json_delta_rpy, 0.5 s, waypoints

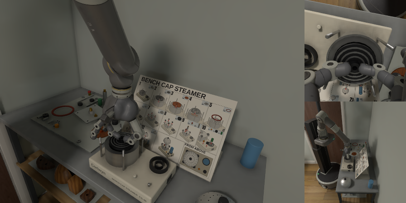R 498 -32 921, 0 1 -100, -53 85 1, 13, tips 0 -20 157, 30 100 175, 0 17 159, -30 94 176. Base. Camera 282 -511 1342, 51 73 -45, 84 -54 7

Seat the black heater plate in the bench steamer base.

{"arm": {"position": {"x": 0.2, "y": 0.1, "z": -11.1}, "rotation": {"roll": -0.3, "pitch": 0.0, "yaw": 0.0}, "grip": 0.00, "thumb": {"thumb_x": 0.0, "thumb_y": 16.3, "thumb_z": -9.8}, "index": {"index_x": 0.0, "index_y": -1.2, "index_z": 0.6}, "middle": {"middle_x": 0.0, "middle_y": -27.8, "middle_z": -18.3}, "ring": {"ring_x": 0.0, "ring_y": 0.7, "ring_z": 0.0}}, "base": {"forward": 0.1, "left": 0.0, "turn_left": 0.0}}
